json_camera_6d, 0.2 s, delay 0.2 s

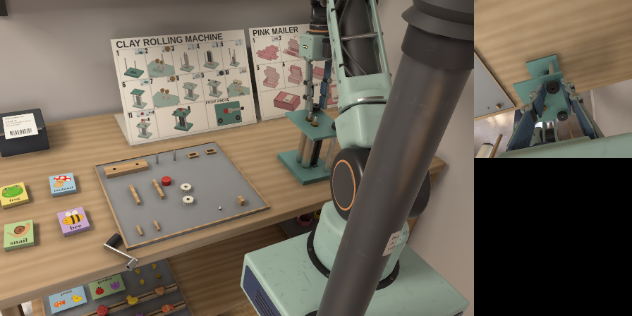R 218 -155 1160, 0 91 40, 90 -18 40, 34. Base. Camera 698, 9 -82 -57
{"arm": {"position": [0.218, -0.155, 1.160], "rotation": [-0.438, -0.362, 0.823, 0.899, -0.181, 0.399], "gripper": 0.034}, "base": [0.000, 0.000, 0.000]}

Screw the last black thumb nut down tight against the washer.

{"arm": {"position": [0.219, -0.154, 1.158], "rotation": [-0.610, -0.497, 0.617, 0.787, -0.290, 0.545], "gripper": 0.034}, "base": [0.000, 0.000, 0.000]}
